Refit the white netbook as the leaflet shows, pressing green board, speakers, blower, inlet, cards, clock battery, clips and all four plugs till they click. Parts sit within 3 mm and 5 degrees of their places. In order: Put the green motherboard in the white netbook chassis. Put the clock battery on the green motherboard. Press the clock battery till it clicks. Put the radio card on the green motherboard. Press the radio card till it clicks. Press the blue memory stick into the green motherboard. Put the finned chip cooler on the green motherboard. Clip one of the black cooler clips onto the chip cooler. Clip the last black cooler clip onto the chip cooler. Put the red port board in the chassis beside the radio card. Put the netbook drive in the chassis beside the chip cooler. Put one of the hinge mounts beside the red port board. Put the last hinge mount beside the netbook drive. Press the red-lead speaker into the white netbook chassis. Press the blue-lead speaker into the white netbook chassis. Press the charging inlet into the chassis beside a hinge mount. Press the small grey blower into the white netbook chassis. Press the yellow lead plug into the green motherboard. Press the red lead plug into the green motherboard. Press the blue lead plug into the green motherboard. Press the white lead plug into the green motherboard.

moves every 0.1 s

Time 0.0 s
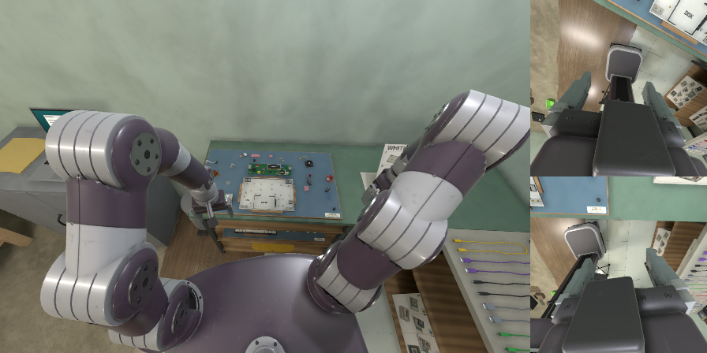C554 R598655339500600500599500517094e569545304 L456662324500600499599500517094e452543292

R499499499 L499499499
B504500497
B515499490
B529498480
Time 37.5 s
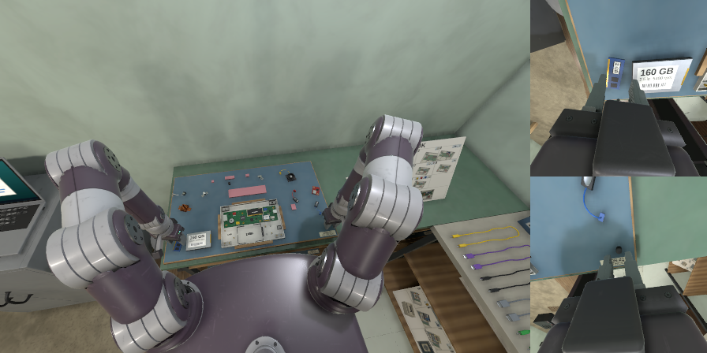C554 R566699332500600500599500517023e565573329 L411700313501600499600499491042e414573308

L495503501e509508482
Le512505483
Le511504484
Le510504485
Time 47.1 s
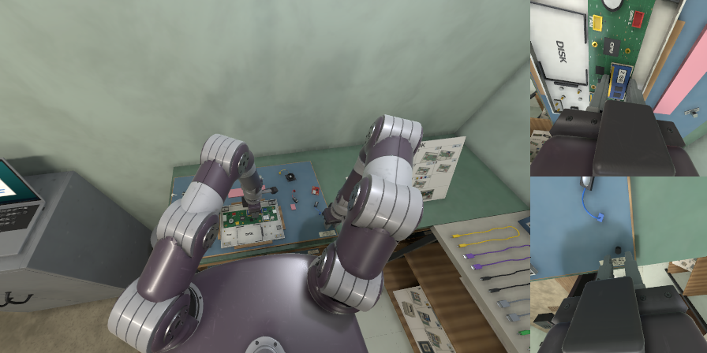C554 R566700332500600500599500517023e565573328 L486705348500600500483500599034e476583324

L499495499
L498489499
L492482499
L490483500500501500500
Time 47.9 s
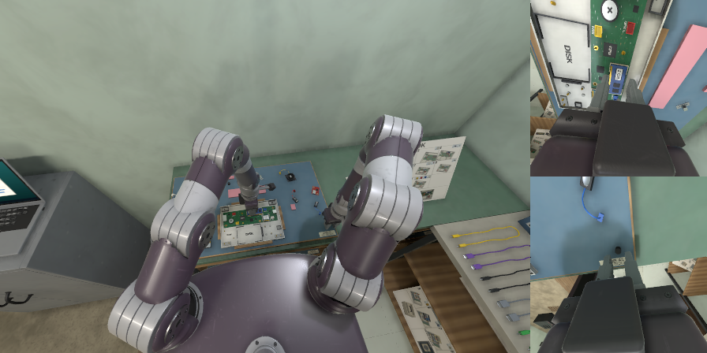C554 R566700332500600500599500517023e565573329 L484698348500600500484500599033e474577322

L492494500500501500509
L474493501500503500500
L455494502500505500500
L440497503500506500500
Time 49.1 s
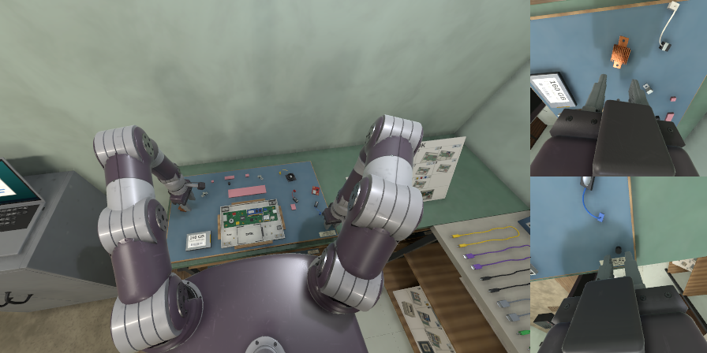C554 R566699332500600500599500517023e565573328 L414696353501600500512500599042e425576323

L465507501500504502500
L481507501
L493504500
L499502499
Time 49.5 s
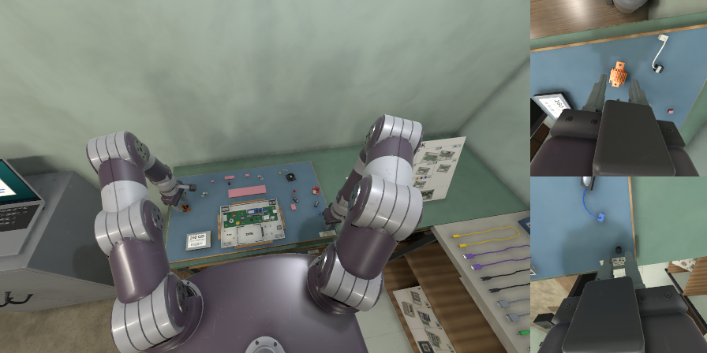C554 R566699332500600500599500517023e565573328 L407699353500600499515501599042e419580322

hold
L500500500500500500500
hold
L500499499
hold
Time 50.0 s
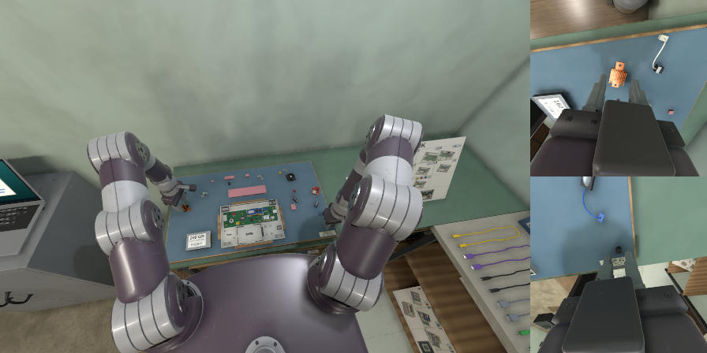C554 R566699332500600500599500517023e565573328 L407699353500600499515501599042e419581323

hold
L500503499500501500500
L500507498500502500500
L499510498500502500500
L499510498500502500500
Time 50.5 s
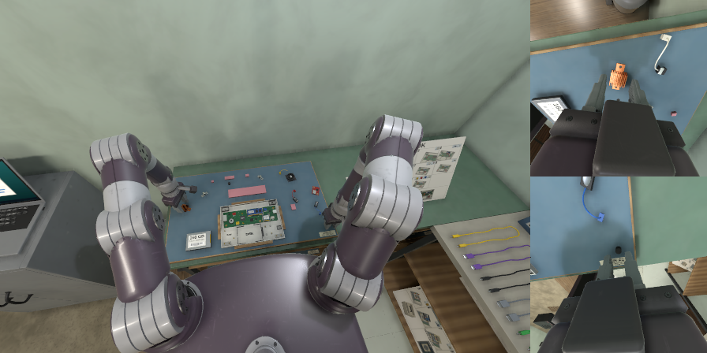C554 R566699332500600500599500517023e565573329 L407701353500600499516501599042e419583323

L500508499
L500506499
L500503499
L500501499
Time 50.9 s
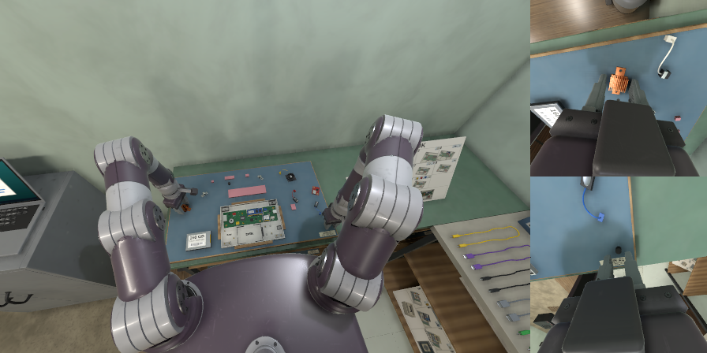C554 R566699332500600500599500517023e565573328 L406705353500600499518501598042e418585324

hold
hold
L500499499500500500474
hold
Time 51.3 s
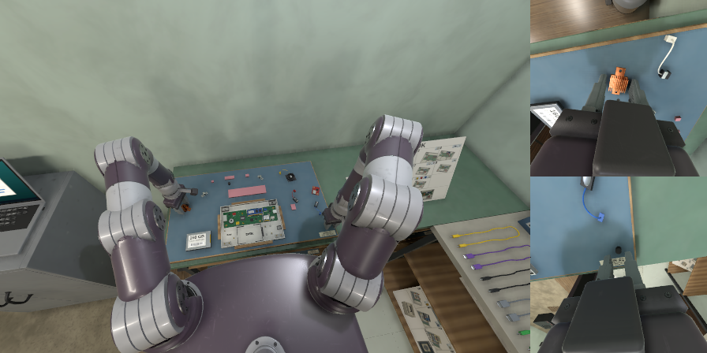C554 R566699332500600500599500517023e565573328 L406705353500600499518501598033e418586324

hold
hold
hold
hold
L501494499
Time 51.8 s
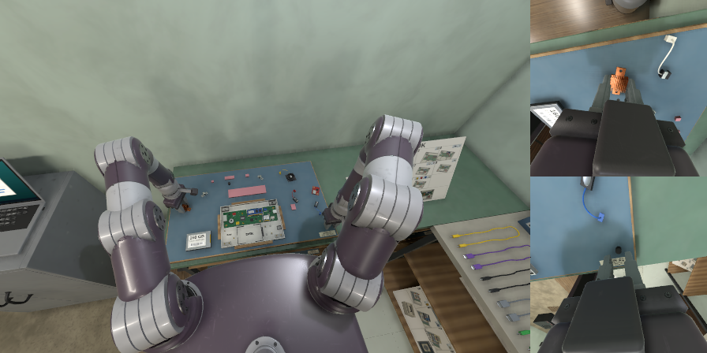C554 R566699332500600500599500517023e565573328 L407705353500600499518501598029e418586324

L503488498501502500500
L513480496501507500500
L525475494500513500500
L541478492499521500500
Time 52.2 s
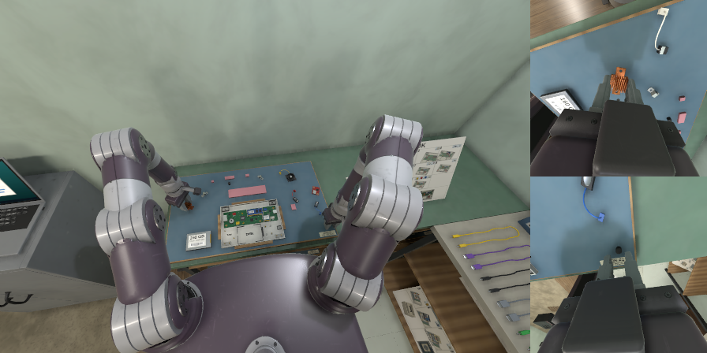C554 R566699332500600500599500517023e565573329 L414696351500600500531500595029e423578323

L554486490499528500500
L563492488499533500500
L567497487499535499500
L569499487499536499500
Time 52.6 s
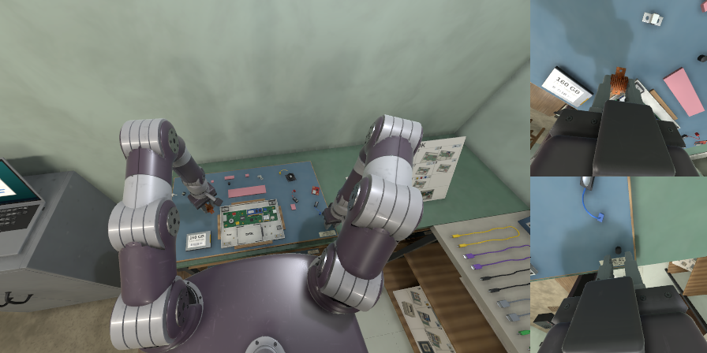C554 R566700332500600500599500517023e565573328 L441694347499600499573502569029e440571324

L568500487500535499500
L565502487500534499500
L559504488500531499500
L545508490499524499500
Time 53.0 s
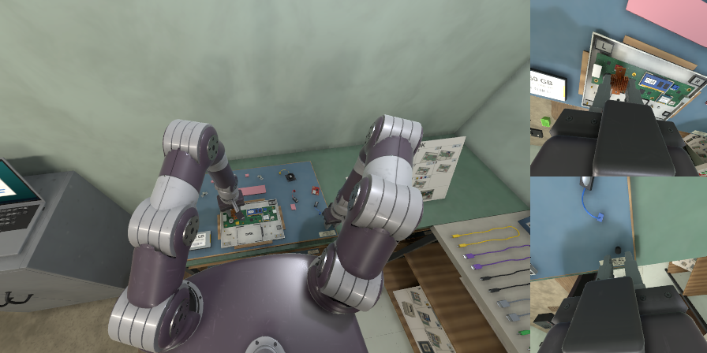C554 R566700332500600500599500517023e564573329 L467695342498600500596502528029e461571322

L530511493499516498500
L515510496500509498500
L505506498
L501502499
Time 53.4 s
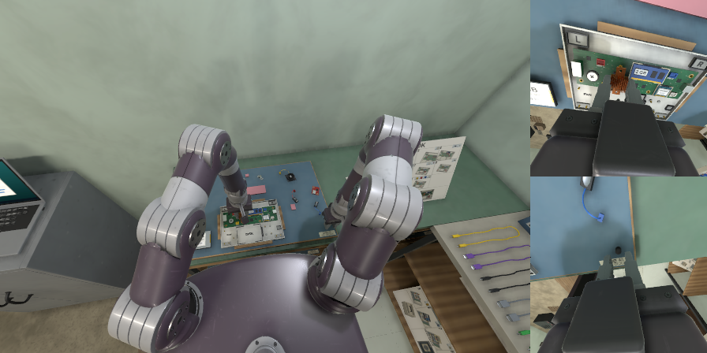C554 R566700332500600500599500517023e565573328 L473699341500600499599500517029e468575322

hold
L499500499
hold
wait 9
L499501498
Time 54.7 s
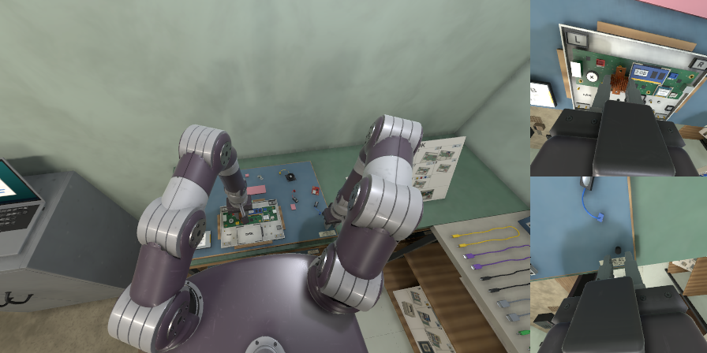C554 R566700332500600500599500517023e565573329 L473699341500600499599500517029e468575323

L499503498500501501500
L499504499
L500504499501500500500
L499503498
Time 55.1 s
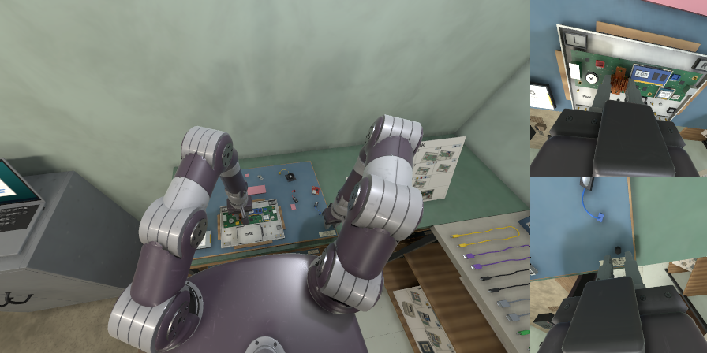C554 R566700332500600500599500517023e565573329 L473701341499600499599501516029e468577323

L499502499
hold
hold
hold
L499500499
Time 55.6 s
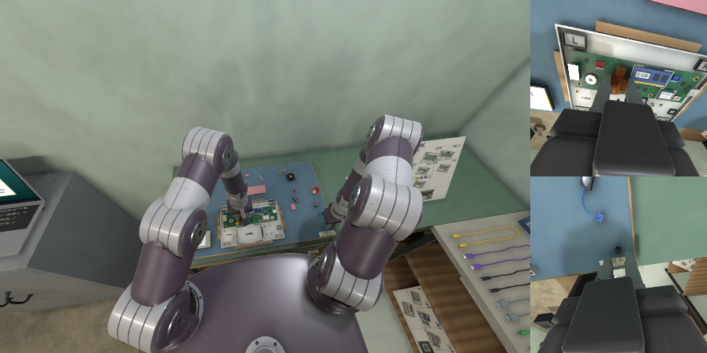C554 R566700332500600500599500517023e565573329 L473702341499600500599501516029e468577324

L499502499
L499502499
L500502499
hold
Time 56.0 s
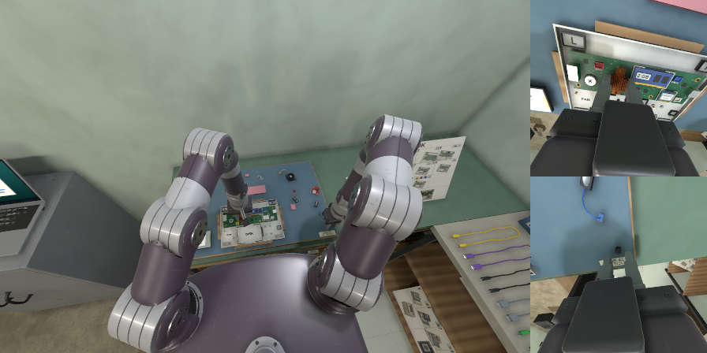C554 R566700332500600500599500517023e565573329 L473703341499600499599501516029e468578324

hold
hold
L499501499500500500510
L499501499500500500505
hold
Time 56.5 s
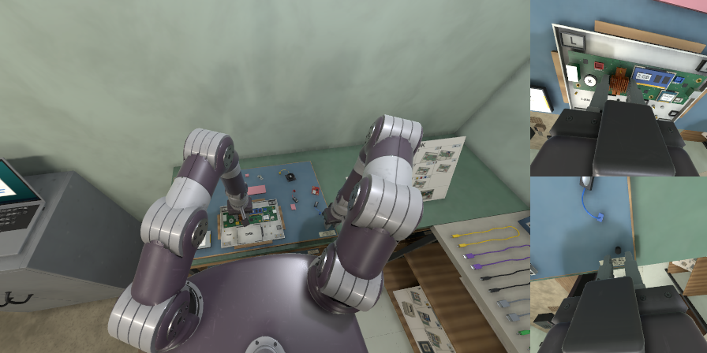C554 R566700332500600500599500517023e565573329 L473703341499600499599501516034e468579324

hold
hold
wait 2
L499494499
L499488499
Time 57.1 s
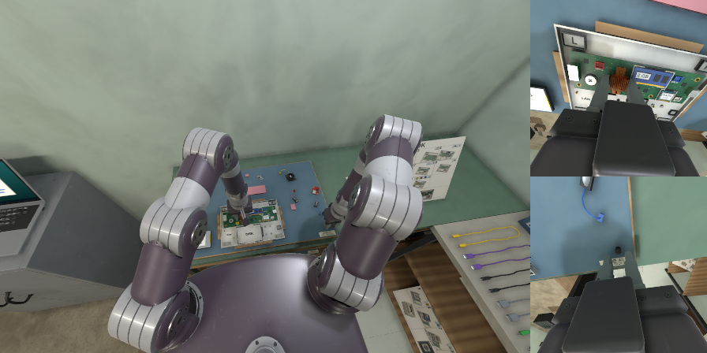C554 R566700332500600500599500517023e565573328 L473702341499600499599501516034e468578324

R499502499 L495483502
R499506499 L489481508500500500490
R500509499 L478485518
R500509499 L467491528
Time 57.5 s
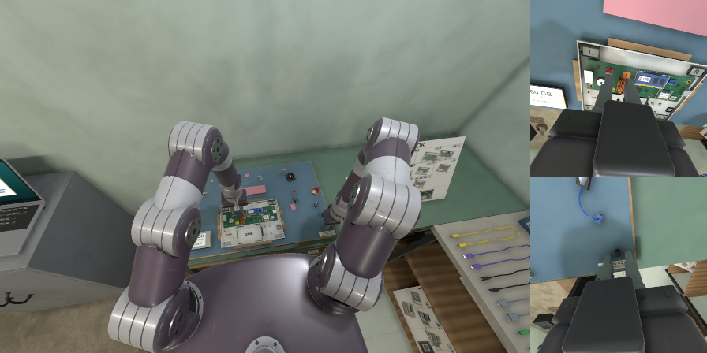C554 R566703332500600500599500517023e565576330 L466695347499600500599501516024e463573323

R499508499 L457495537
R499505499 L451496542
R499502498 L449496543
R499500499 L451495541
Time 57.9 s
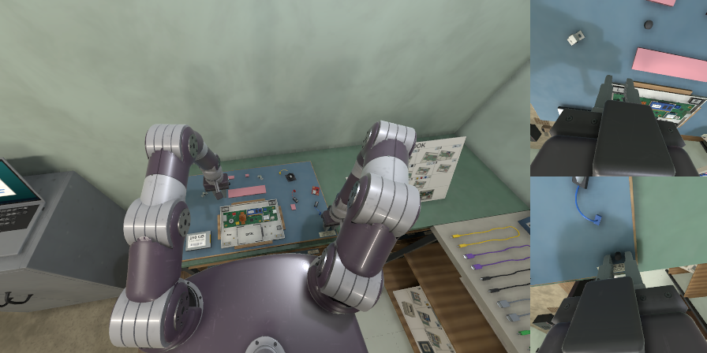C554 R566705332500600500599500517023e566578330 L449694362500600499599500516024e448577327

R499500499 L459496534
R500499499500500500476 L470498525
R500499499 L483499514
L492499506
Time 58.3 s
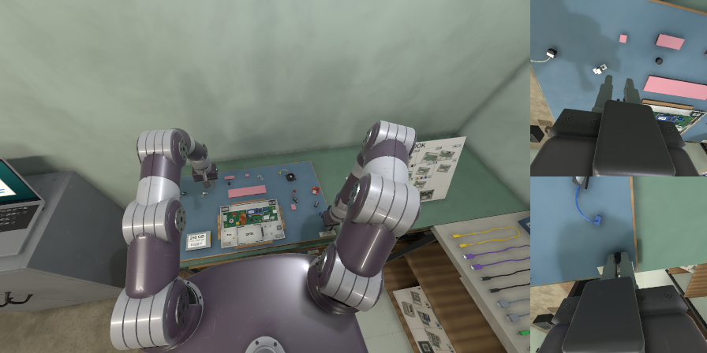C554 R566705332500600500599500517010e566578330 L435693374500600499599500516024e440583329

hold
hold
L500499499
hold
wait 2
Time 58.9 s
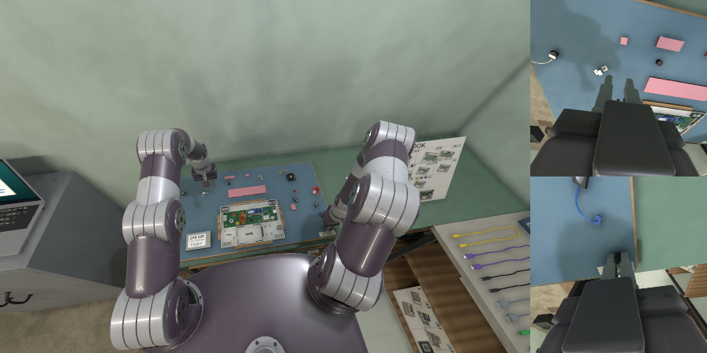C554 R566705332500600500599500517010e566579331 L435693375499600499599501516024e440583329

R499494499
R497488499
R489480499
R478475500
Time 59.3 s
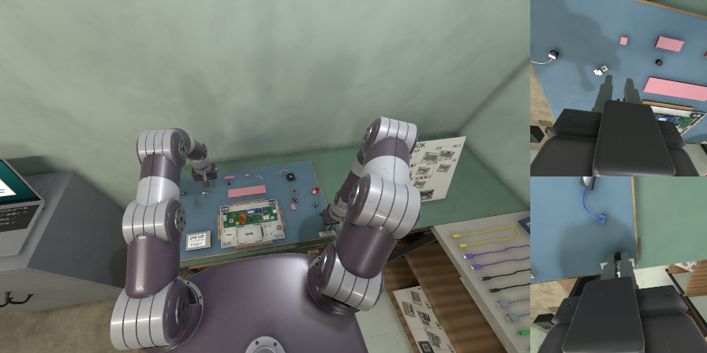C554 R564700332500600500599500517010e563574329 L435693375499600499599501516024e440583329

R462478500
R447486501500500500500
R438493501
R432497501
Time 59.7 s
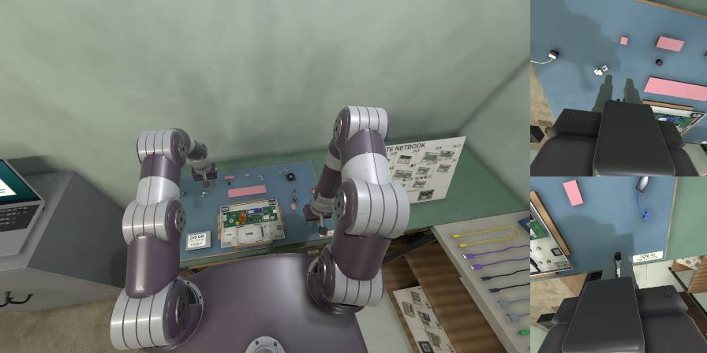C554 R543694333501600500599499517010e543567329 L435693375499600499599501516024e440583329

R431499501
R432500501
R437500501e447502493 Le500501499
R441499503e450501498 Le500501499
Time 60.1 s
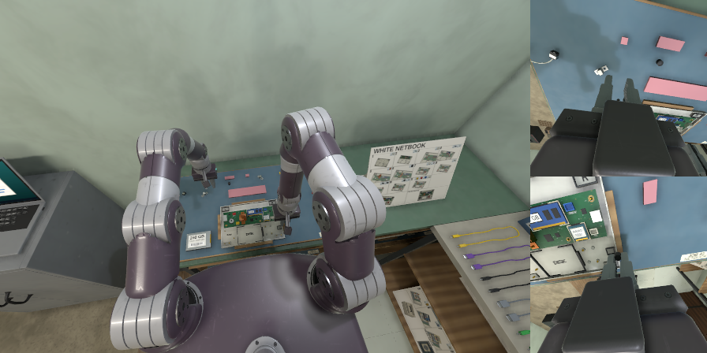C554 R515694333501600500599499517010e517568327 L435693375499600499599501516024e440583329

R452498504
R467498504
R478497503
R482498501
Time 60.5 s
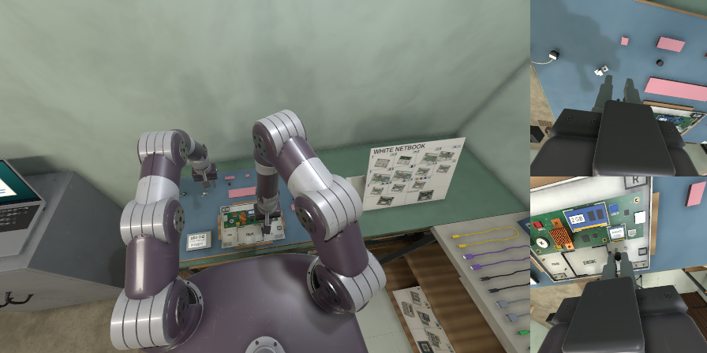C554 R500695333500600499599500517010e505569325 L435694374499600499599501516024e441584329

R482499500
R483500500
R483500500
R483499500
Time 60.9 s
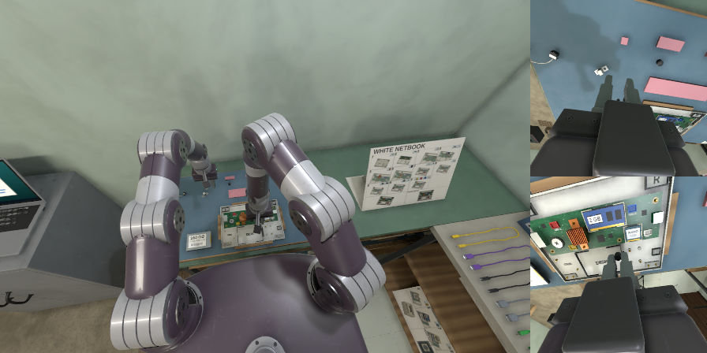C554 R493695334500600500599500517010e500569323 L435694375499600499599501516024e440584329

R475501500
R463506500500500500500
R464509500
R475511500
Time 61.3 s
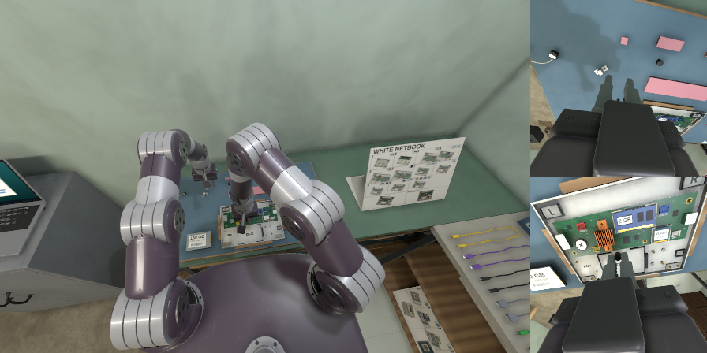C554 R480696334501600500599499517010e492573319 L435694375499600499599501516024e440584329

R488509500
R497505499
R501501499
hold
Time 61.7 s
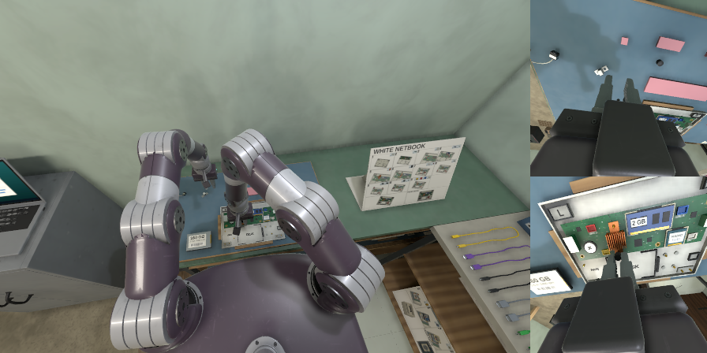C554 R475700334500600500599500517010e490576319 L435694375499600499599501516024e440584329

hold
hold
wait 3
R502500499
R503500499
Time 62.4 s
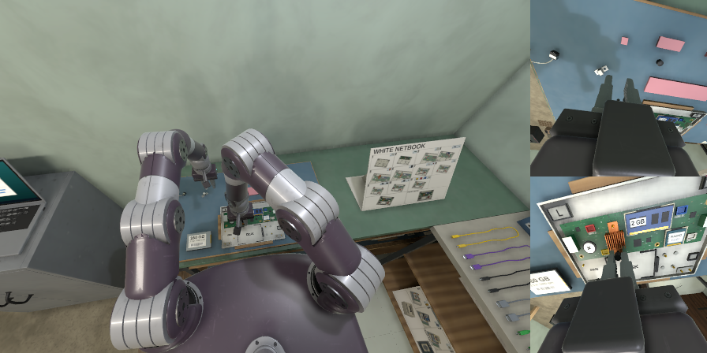C554 R476700334501600500599500517010e490576319 L435694375499600499599501516024e441584329

hold
hold
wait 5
R500500499
R500501499
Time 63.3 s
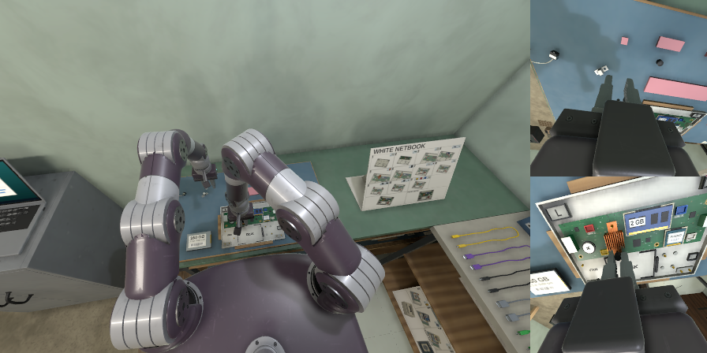C554 R476700334501600500599500517010e490577320 L435694375499600499599501516024e440584329

R500502499
R500503499
R500504499
R500503499
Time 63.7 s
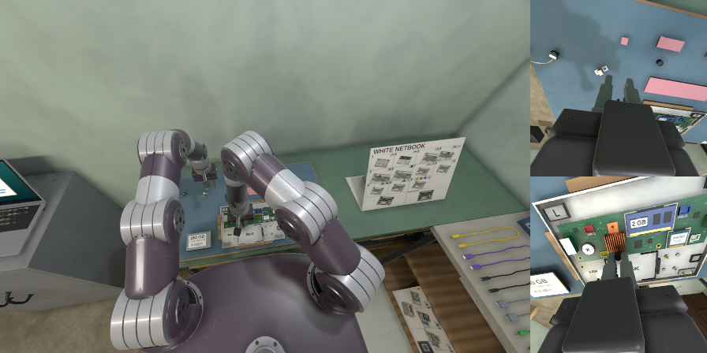C554 R475702334501600500599499517010e490578320 L435694375499600499599501516024e441584329

R501501499
R501500499
hold
hold
R501502499
